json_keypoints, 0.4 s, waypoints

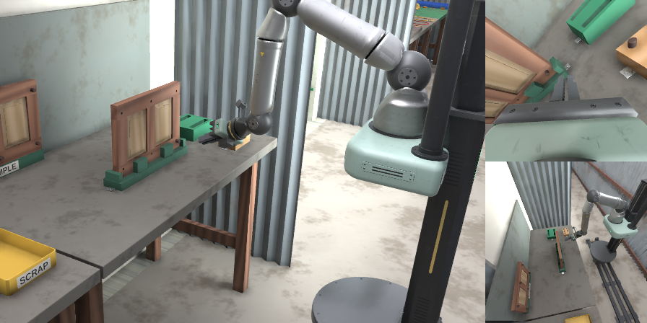R 622 72 58, 88 -7 -48, -34 -78 -52, 6. Base. Camera -182 1504 690, 39 -83 -39, -89 -44 6
{"arm": {"points": [517.0, 80.5, 114.9, 626.7, 82.3, 64.6, 617.8, 61.9, 51.2]}, "base": [0.0, 0.0, 0.000]}

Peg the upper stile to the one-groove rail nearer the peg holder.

{"arm": {"points": [512.2, 46.7, 139.3, 615.3, 39.7, 76.6, 598.2, 33.0, 55.5]}, "base": [0.0, 0.2, 0.000]}
